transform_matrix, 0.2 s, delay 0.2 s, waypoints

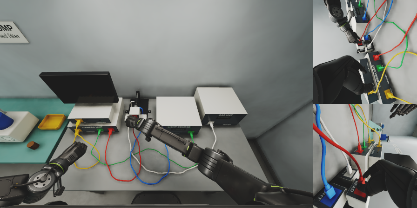R 522 140 967, 75 4 -66, -5 100 0, 5, tips 16 26 104, 15 51 105, 6 38 52, -8 35 47, -18 35 42. L 332 369 1023, 59 49 -64, -64 77 0, 18, tips 13 -18 104, 13 -61 105, 6 -37 62, -8 -34 56, -18 -32 50. Base. Head 0 50. Camera 128 3 1589, 65 0 -76, 0 -100 0
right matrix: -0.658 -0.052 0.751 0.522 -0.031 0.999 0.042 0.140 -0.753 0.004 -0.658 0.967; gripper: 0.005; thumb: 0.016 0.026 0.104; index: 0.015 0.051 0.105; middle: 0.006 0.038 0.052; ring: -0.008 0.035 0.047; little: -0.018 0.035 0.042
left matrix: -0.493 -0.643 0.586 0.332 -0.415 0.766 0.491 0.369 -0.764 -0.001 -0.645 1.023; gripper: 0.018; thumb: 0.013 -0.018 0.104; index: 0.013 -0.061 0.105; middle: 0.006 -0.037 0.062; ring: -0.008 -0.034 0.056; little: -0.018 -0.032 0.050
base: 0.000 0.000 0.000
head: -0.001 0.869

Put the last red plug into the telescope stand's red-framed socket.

right matrix: -0.657 -0.041 0.753 0.535 -0.028 0.999 0.031 0.136 -0.753 -0.001 -0.658 0.967; gripper: 0.000; thumb: 0.018 0.057 0.089; index: 0.020 0.020 0.088; middle: 0.006 0.037 0.053; ring: -0.008 0.036 0.047
left matrix: -0.498 -0.638 0.587 0.333 -0.413 0.770 0.486 0.369 -0.763 0.000 -0.647 1.023; gripper: 0.019; thumb: 0.014 -0.019 0.105; ring: -0.008 -0.034 0.055; little: -0.018 -0.033 0.049
